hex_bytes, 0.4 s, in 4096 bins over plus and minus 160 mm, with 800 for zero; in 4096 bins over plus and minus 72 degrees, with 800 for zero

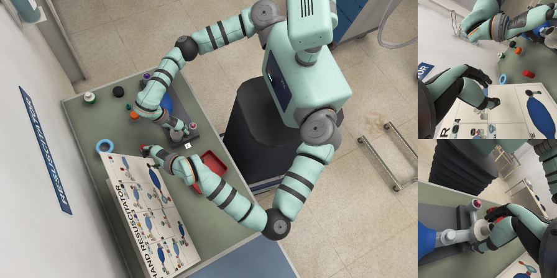R -33 1071 474, 0 100 0, 96 0 -29, 59, tips 13 4 105, 20 75 106, 6 75 106. L -109 963 320, -43 90 -4, 65 28 -71, 35, tips 13 -16 105, 20 -63 105, 5 -63 105. Base. Camera 1156, 8 92 38, 100 -8 0

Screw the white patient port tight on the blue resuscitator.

7F97FD80B80080080064A8008358008007AD800801792800800800800800800800924800800800800800800800800800800800800
